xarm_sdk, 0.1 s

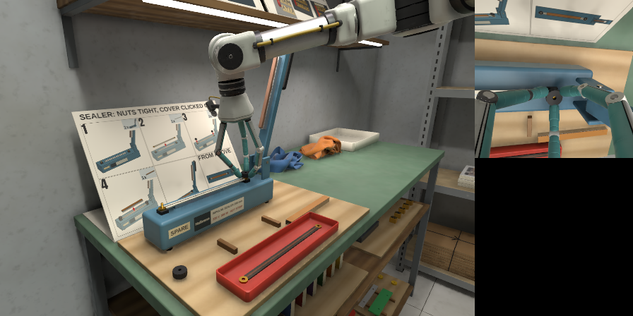R 639 -335 105, -1 -21 -98, -48 -86 19, 19, tips 0 -15 199, 14 8 200, -14 9 200. Camera 198 204 342, 63 -73 -28, -76 -65 0
arm.set_servo_cartesian([639.4, -335.0, 104.8, 169.3, -5.1, -28.5])
arm.set_gripper_position(93)
arm.move_thumb(0.0, -15.3, 198.9)
arm.move_index(13.8, 8.4, 200.0)
arm.move_middle(-14.1, 8.8, 200.0)

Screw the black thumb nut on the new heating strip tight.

arm.set_servo_cartesian([638.7, -334.7, 109.9, 168.0, 1.1, 0.5])
arm.set_gripper_position(102)
arm.move_thumb(0.0, -16.8, 198.3)
arm.move_index(14.5, 8.1, 199.7)
arm.move_middle(-14.4, 9.2, 199.6)
